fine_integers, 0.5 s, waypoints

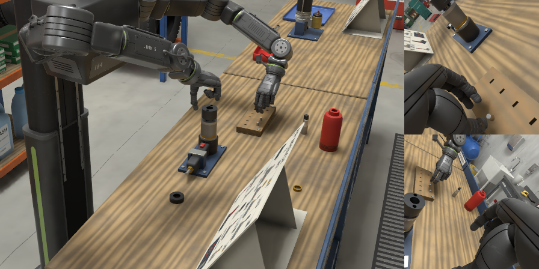R 436 -2 251, 3 17 -98, 46 87 17, 38, tips 12 5 104, 13 73 106, 6 36 62, -8 34 55, -18 33 50. L 442 390 68, 0 0 -100, 0 100 0, 20, tips 13 -23 104, 20 -55 105, 5 -56 105, -8 -34 56, -18 -33 50. Base. Camera 1070 -1224 920, -41 77 -49, 87 48 4
43575,-152,25055,-7348,-30280,-2731,3766,1221,462,10450,1272,7338,10556,553,3638,6212,-802,3352,5532,-1781,3304,4990,44194,39008,6839,35,-31382,43,1950,1288,-2331,10422,1994,-5525,10548,531,-5559,10511,-799,-3389,5600,-1814,-3265,5036,0,0,0

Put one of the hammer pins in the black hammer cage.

43587,-130,25044,-7349,-30278,-2728,3790,1217,473,10451,1276,7377,10555,554,3639,6222,-805,3361,5483,-1745,3327,4927,44233,38887,4486,44,-31385,2,1909,1303,-2318,10423,1989,-5530,10545,529,-5570,10511,-803,-3418,5556,-1791,-3291,4998,10,9,0
